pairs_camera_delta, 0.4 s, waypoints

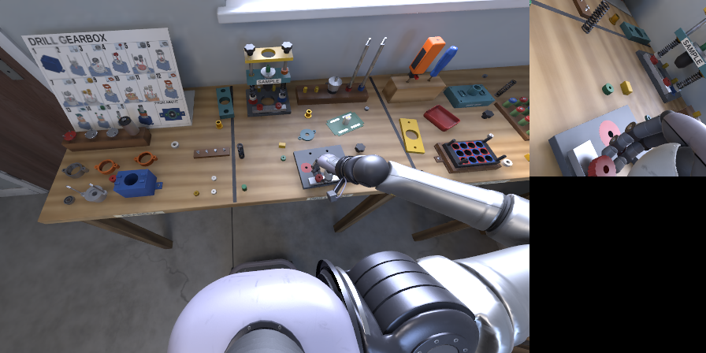R 170 0 639, -1 47 89, -48 -78 41, 16, tips 13 23 105, 20 54 105, 5 51 105, -8 35 49. Base. Head -6 63. Camera 614, 0 -46 -89

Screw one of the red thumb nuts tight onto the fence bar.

position x=+0 y=+1 z=+1 rotation rx=-0.2 ry=+18.6 rz=+35.8 grip=-13 thumb thumb_x=+0 thumb_y=+3 thumb_z=-1 index index_x=+0 index_y=-1 index_z=+0 middle middle_x=+0 middle_y=-1 middle_z=+0 ring ring_x=+0 ring_y=-1 ring_z=+3 | base forward=+0 left=+0 turn_left=+0.0 | head pan=+0.1 tilt=-0.2
